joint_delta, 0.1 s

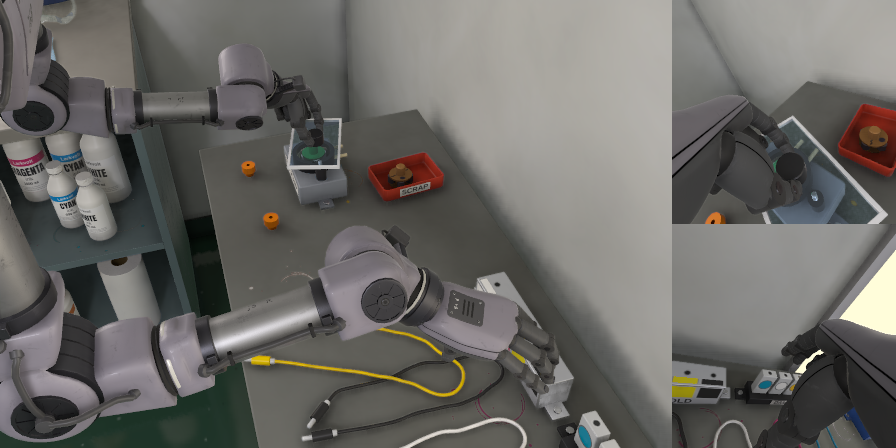R joints -7 3 105 159 50 -141, 494 -219 184, 30 -2 -95, 84 -47 27, 96, tips 15 -12 123, 26 105 124, 5 106 125, -16 106 122, -40 102 103. L joints -15 9 96 -22 -52 82, 406 387 136, 28 -16 -95, -48 -88 0, 15, tips 14 -26 124, 22 -67 125, 5 -45 62, -12 -43 55, -28 -40 51. Torso joints 761. Base. Camera 207 -662 838, 16 73 -66, 97 -26 -5

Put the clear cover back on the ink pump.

R500500500499500500500 L527511454457452623486t504486497i499514496m500501500r500500500l500501501
